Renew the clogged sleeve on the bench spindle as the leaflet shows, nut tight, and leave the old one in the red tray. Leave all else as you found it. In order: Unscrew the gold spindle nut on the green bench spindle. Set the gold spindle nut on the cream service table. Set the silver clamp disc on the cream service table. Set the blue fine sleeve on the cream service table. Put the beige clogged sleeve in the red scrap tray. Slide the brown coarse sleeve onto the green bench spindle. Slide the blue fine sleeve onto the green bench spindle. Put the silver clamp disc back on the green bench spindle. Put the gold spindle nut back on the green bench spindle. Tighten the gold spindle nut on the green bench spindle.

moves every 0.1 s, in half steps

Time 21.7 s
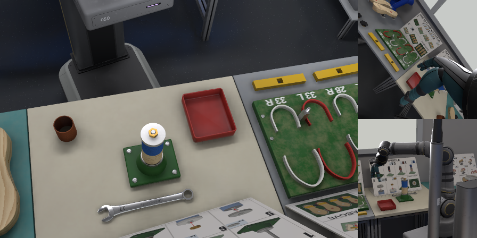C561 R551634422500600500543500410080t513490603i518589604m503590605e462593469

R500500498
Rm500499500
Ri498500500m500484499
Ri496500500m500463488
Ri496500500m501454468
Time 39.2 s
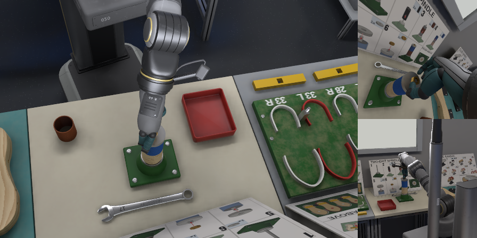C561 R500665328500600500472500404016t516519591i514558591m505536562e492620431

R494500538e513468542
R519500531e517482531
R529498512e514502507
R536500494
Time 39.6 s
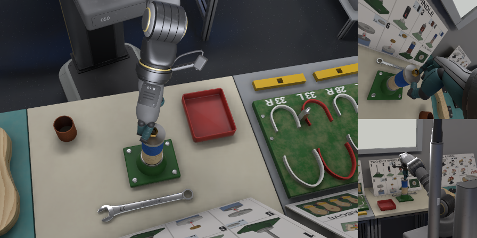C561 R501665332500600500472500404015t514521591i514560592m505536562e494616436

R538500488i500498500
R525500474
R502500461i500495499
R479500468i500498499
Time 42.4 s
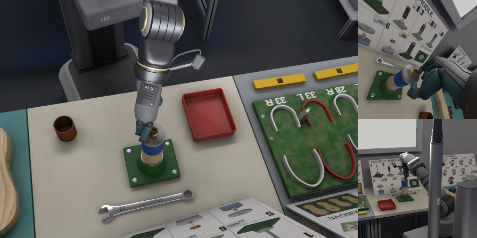C561 R500664333500600500473500404014t514521591i514559591m505536562e493615436

R536502494
R538500488
R523500475i500496499
R499500459i500496499
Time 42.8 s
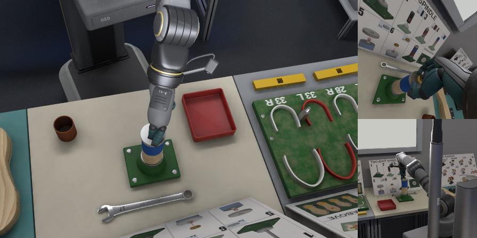C561 R506664330500600500473500404014t514521590i514558591m505536562e494619433

R478502466i500499500
R467502489
R464498506
R461498508
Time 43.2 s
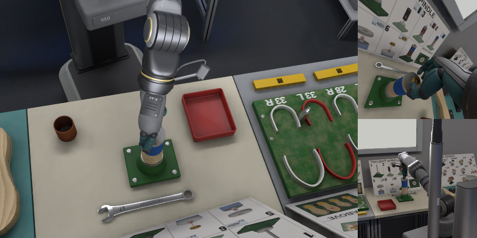C561 R501665328500600500473500404015t515519591i514558591m505536562e492620430

R470498502
R484500499
hold
hold
hold
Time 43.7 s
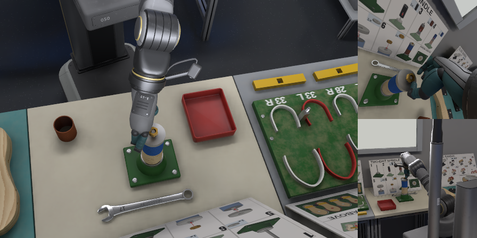C561 R498665328500600500473500404014t514521591i514558591m505536562e491619431

R506500509500504500500
R514498515500510500500
R521498512500514500500
R521496504500514500500
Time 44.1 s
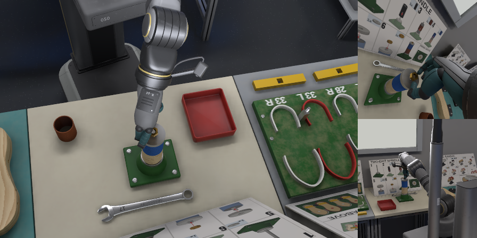C561 R501664329500600500468500405014t514521591i514558591m505536562e493618433

R516500499
hold
R500500500500502500500
Rt500503500i500497500
Rt501505500i501495500
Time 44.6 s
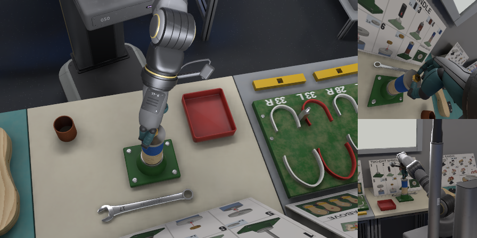C561 R502665329500600500465500407013t514521591i514557591m505536562e494620432

hold
Ri501495500
Rt500502500i500495500
Rt500499500i499500500
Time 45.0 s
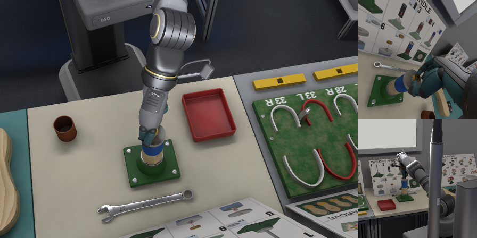C561 R502664329500600500465500407006t515525591i515552592m505536562e494620432

Rt500502498i500496498m500500499
Rt501507496i502492495m500500497
Rt501511494i502488493
Rt501510496i502489494m500500497
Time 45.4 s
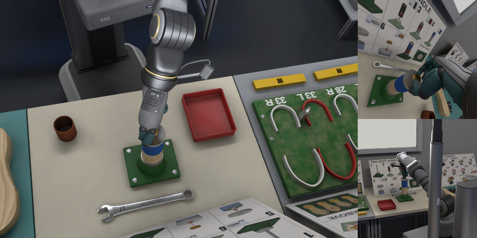C561 R502665329500600500465500407004t515527589i515551591m505536560e494620432

R500498500t501511496i502487494m500500497
hold
Rm500500497
hold
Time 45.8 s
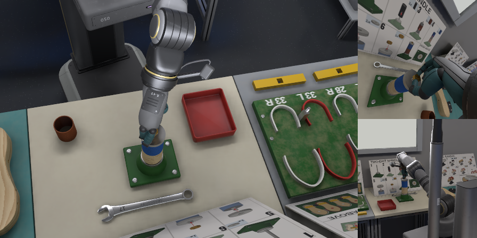C561 R502664329500600500465500407004t514527590i515550591m505536556e494620432

hold
R500498500500486500500m500500498
R500498500500472500500
R500496500500462500500
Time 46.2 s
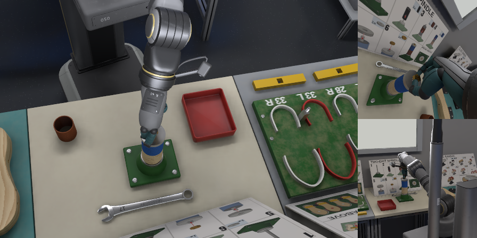C561 R502664329500600500474500403004t514527590i515550591m505536554e493619432

R500494500500458500500m500501499
R500494500500464500500
R500492500500472500500
R500480500500484500500
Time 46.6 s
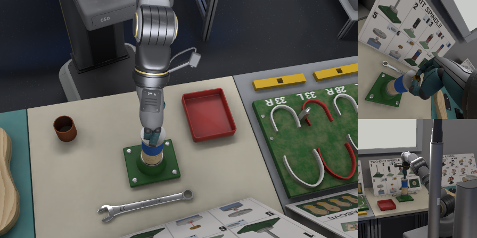C561 R502663329500600500495500400004t514527590i515550591m505537553e489615433

R499466504500490500500
R497466517500492500500
R499474533500486500500
R501488561502476500500e487448556
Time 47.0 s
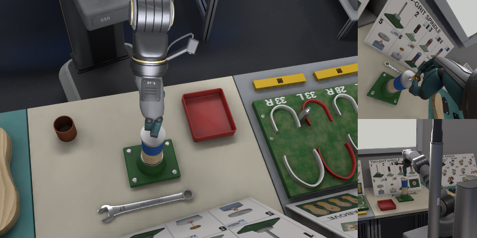C561 R502658333500600500502500400004t514527590i515550591m505537553e487612435

R503498581502466500500e475438573
R501520592502460500500
R502542585500456500500
R503572569502454500500
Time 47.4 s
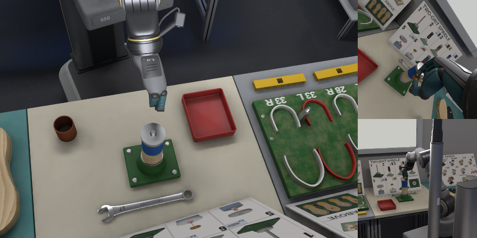C561 R503663348500600499526499404004t514527590i515550591m505537553e481601447

R503594551502454500500
R500610539502454500500
R499616535502452500500
R499618535500452500500
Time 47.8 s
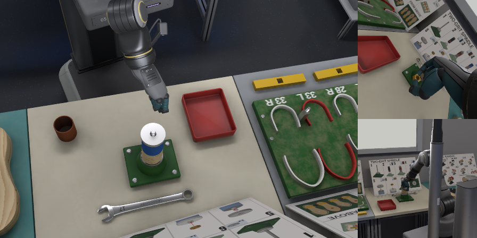C561 R503682356500600500553500415004t514527590i515550591m505537553e475600446

R499614533500454500500
R500604529500458500500
R499588525500464498500
R499566516500474498500
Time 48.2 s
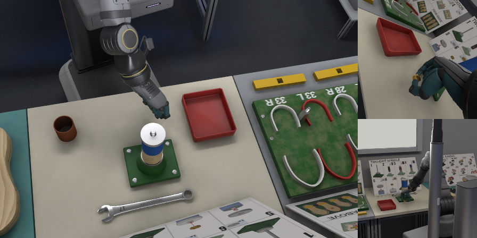C561 R503700361500600500572500430004t514527590i515550591m505537553e470604438

R500546510500484498500
R501534504
R500528502
R498518500
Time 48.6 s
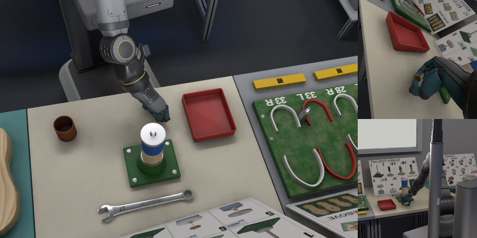C561 R503706362500600500575500434004t514527590i515550591m505537553e467607433

hold
hold
hold
Rt502508497i502491495
Rt501503499i501497498
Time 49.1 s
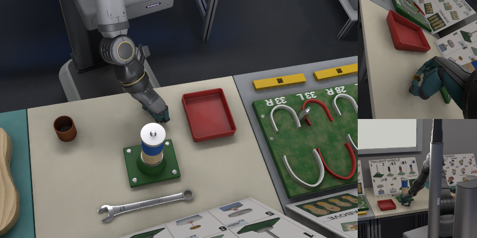C561 R503707362500600500575500434005t514526590i515550591m505537553e467607433

Rt500499500i499500500
Rt499499500i499501500
Rt499498499i499502500
Rt500498500i500503500
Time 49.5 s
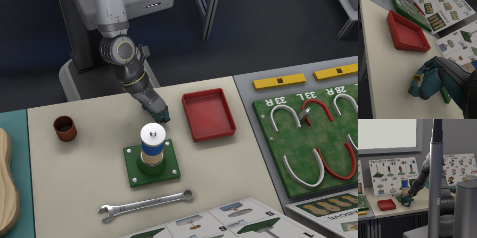C561 R503707362500600500575500434008t514524590i515552591m505537553e467607433

Rt499495500i499506500m500500501
Rt500496500i499507500m500499505
Rt500498500i499506500m500499506
Rt500501501i499504501m500499506
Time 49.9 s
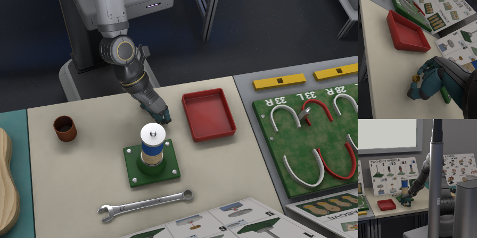C561 R503707362500600500575500434015t514520590i514558591m505536557e467607433

R500498500t500497501i499507501m500500504
R500484500t500493500i499511500m500500503
R500468498i499511500
R500456498i499504500
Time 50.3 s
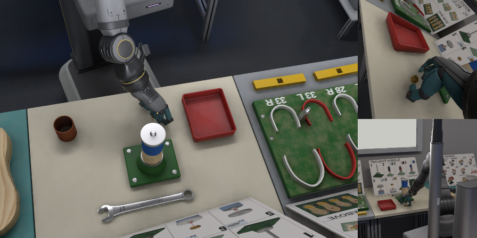C561 R503704362500600500575500434025t514515590i513569591m505536562e468606434

R500458500i500498500
R500472500500500502500t499499500i500496500
hold
hold
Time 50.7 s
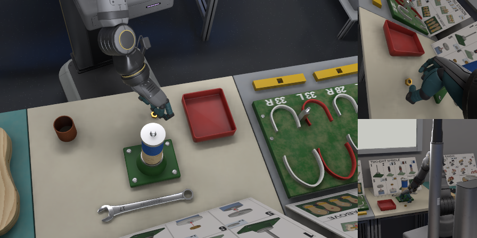C561 R503699362500600500575500434025t513513590i513566591m505536562e469604437

hold
hold
Rt501499503i500502504m500500504
Rt502493510i501510511m499502518
Rt502485513i502518512m498519535
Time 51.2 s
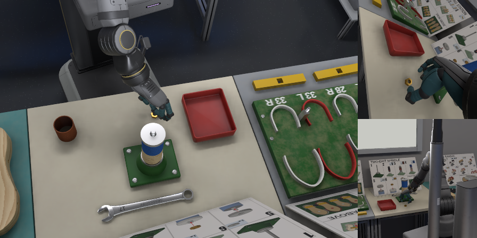C561 R503699362499600500575500434034t514509598i513574600m504536575e469604437

Rt499480509i504518507m499547537
Rt499485503i504511502m499545523
Rt498493500m500531507
Rt499496499m500516500
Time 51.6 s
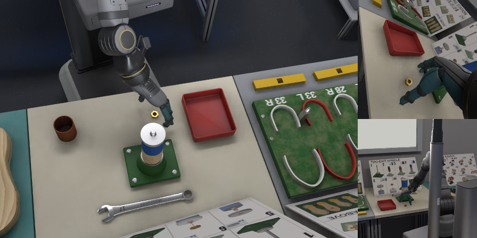C561 R503699362499600500575500434080t513491604i517589604m503582606e469604437

Rm500508499
R500498498t500505501i500498501m500498499
R499482494500504500500t500511501i500493501m500490500
R499460488500508500500t500508501i500489501m500490500
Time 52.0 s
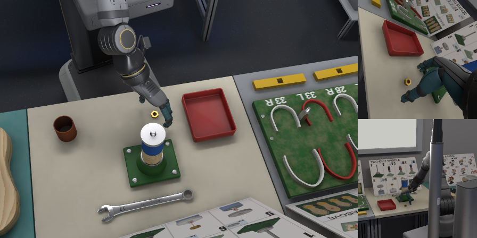C561 R503697361499600500574500433072t513498605i517583606m503582605e469604437

R500428480500514500500t500505500i500495500m500495500
R498406472500518500500t500502500i500496500m500498500
R499390465500522500500t500504500i500499500m500499500
R498384464500524500500t500501500
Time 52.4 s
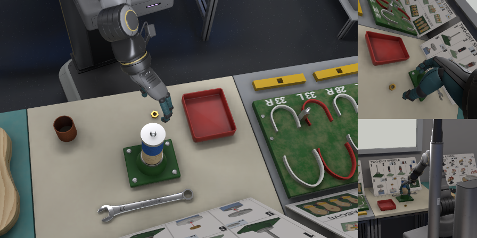C561 R503681356500600500566500425064t513502605i517578606m503578605e471601443

R500380463500524500500t500504500i500498500m500498500
R498382462500524500500t500499500i500499500m500499500
R498396453500524500500
R497414439500524500500
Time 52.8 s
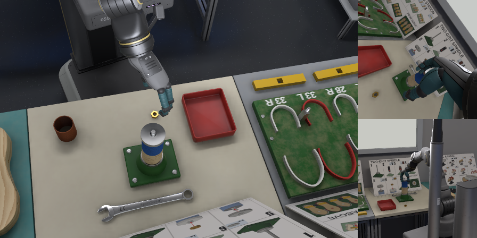C561 R503661349500600500555500416063t513501605i517577605m503577605e473600446

R499444420500524500500
R498468406500522498500
R499496410500518500500
R499510427500514498500t500501500i500499500m500498500
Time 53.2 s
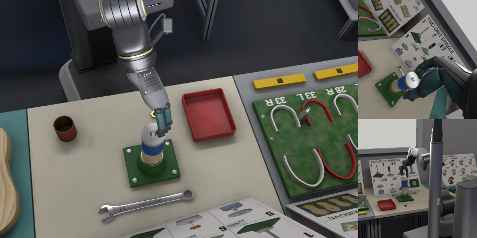C561 R503655335500600501544501410063t513501605i517577605m503577605e477608435

R500526453498510500500m500499500
R498534474t500506500i500497500m500498500e512522481
R500542490t500503500i500497500m500496500e511510494
R499540496t500504500i500496500m500495500e506504499
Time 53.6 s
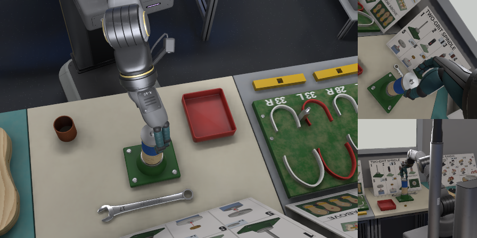C561 R503662329500600500540500408056t513505605i517574605m504574605e479614429

R498528498t500504500i500496500m500495500e502502500
R498514500i500496500m500495500
Rt500504500i500496500m500495500
Rt500504500i500495500m500495500
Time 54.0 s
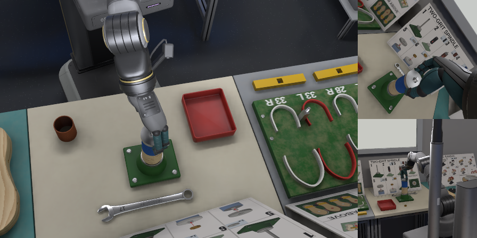C561 R503665329500600500540500408047t513509605i517569605m504568605e479614429

Rt500499500i501495500m500495500
Ri501495500m500500499
Rt500503500i500499500m500499500
Rt500510499i500497499m500498499
Rt501516498i499494499m500495499
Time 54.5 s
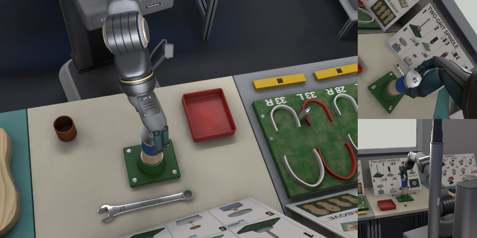C561 R503665329500600500540500408044t513510605i518567605m503567605e479614429

R500496500i499492499
R500482500t501514498i500490499m500493499
R500464500i500490499
R496448499
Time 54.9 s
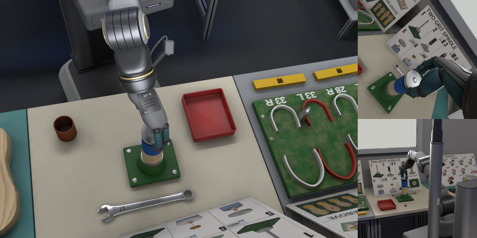C561 R503661329500600500540500409043t513510604i518566605m503566605e479614429

R487446497
R467458491
R448476485500502500500
R435506481500504498500
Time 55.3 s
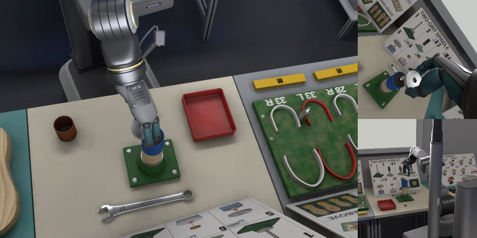C561 R497655327500600500540500408043t513510604i518566605m503565605e477614428

R435532481500506498500
R441566484500506500500
R448592485500506500500
R454610487500506500500
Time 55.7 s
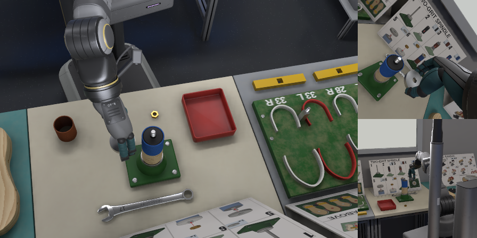C561 R487667324501600500537500407043t513510604i518566605m503565605e473615426

R454618487500508500500
R454618487
R454616487500506500500
R459604488498506500500
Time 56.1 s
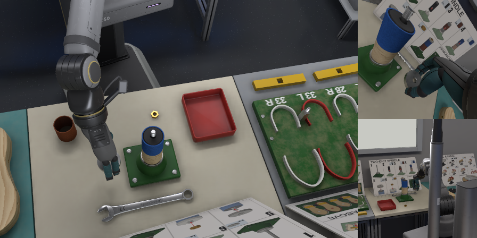C561 R479688322501600500533500406043t513510604i518566605m503565605e470620422

R465588491498506500500
R476566495
R485546497500502500500
R496534499
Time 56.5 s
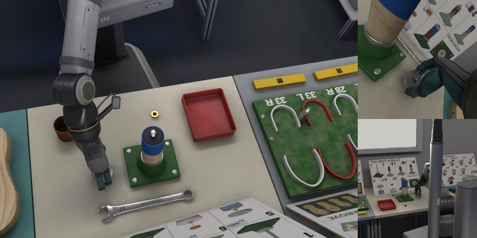C561 R475700321500600500531500405043t513510604i518566605m503565605e468625418

R498526500
R500518500
hold
R500500500
hold
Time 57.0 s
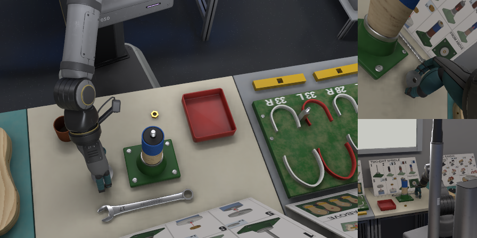C561 R474703321500600500531500405043t513510604i518566605m503565605e467626417

hold
Rt501508499i499495499m500497499
Rt500501500i500499500m500499500
Rt500499500i500501500m500501500
Rt500499500i500502500m500502500
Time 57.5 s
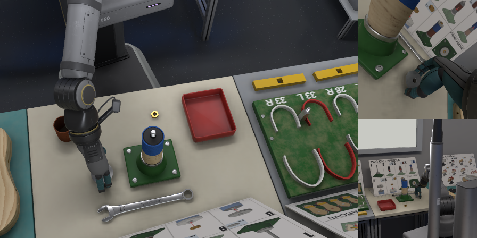C561 R474703321500600500531500405045t513508604i518566605m503566605e467626417

Rt500499500i500503500m500503500
Rt500498500i500503500m500503500
Rt500494500i500508500m500509500
Rt500495500m500510500
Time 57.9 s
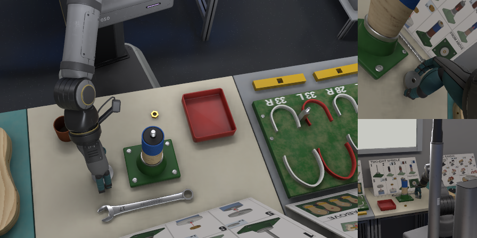C561 R475703321500600500531500405053t513505604i518571605m503570605e467626417

Rt500498500m501509500
Ri500501500m501506500
R500492500t500498500i500503500m501506500
R502474500t500498500
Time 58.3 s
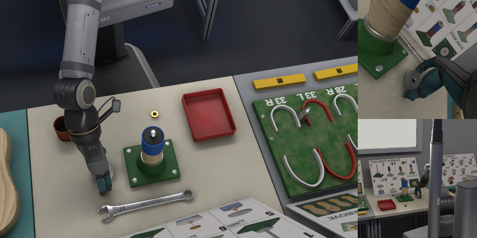C561 R474703321500600500531500405063t513502604i518576605m504580605e467626417

R507456503501500496500i500502500m500501500
R515444505502502489500m499497500
R528436508506504480500m499496500e505478515
R544424513508506472500
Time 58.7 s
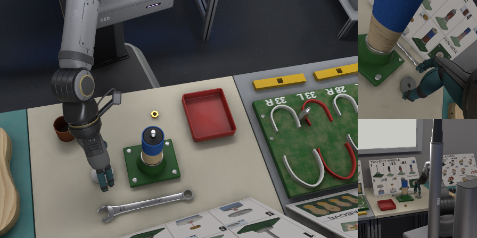C561 R476695321504600500530499405065t513501604i518578605m504580605e468623419

R554410515510508463500
R561402518512508459500
R561400520511508457500
R563400519511508457500
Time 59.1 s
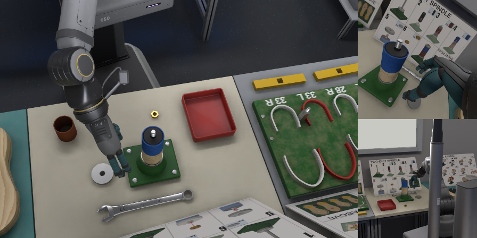C561 R488678325529595506525499403064t513501604i518578605m503578605e467617423

R561406518510508459500
R554416515510508463500
R544436513508506470500
R533462511507504476500
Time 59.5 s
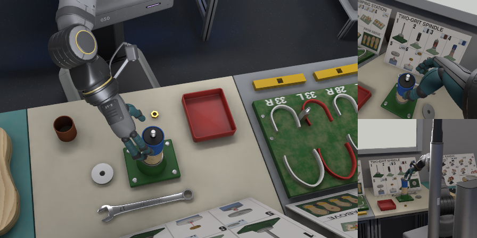C561 R499662328550586510520500402064t513501604i518578605m503578605e467614426

R520496508505502485500t500506500i500495500m500495500
R513528503502502491500
R506550501t500506500i500495500m500495500
R502558500t500505500i500495500m500495500
